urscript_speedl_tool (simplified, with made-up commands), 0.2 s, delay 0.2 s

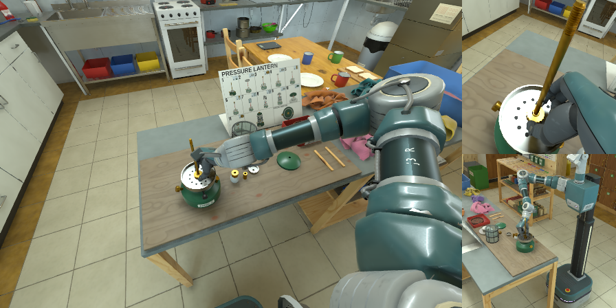R -109 505 365, -38 91 -17, -42 -1 91, 11, tips 16 28 124, 15 65 125, 6 43 65, -10 41 58, -21 41 53. Base. Head -20 48. Camera 626, 0 74 67, 100 0 0

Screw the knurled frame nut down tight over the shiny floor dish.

speedl(in_tool([-0.002, -0.009, -0.001, -0.71, 0.00, 1.56]), a=5)
rq_move(255)
set_thumb([0.000, 0.000, 0.000])
set_index([0.000, 0.000, 0.000])
set_middle([0.000, 0.000, 0.000])
set_ring([-0.005, 0.004, -0.004])
set_little([0.000, 0.000, 0.000])
set_base([0.000, 0.000, 0.00])
set_head([0.00, 0.00])
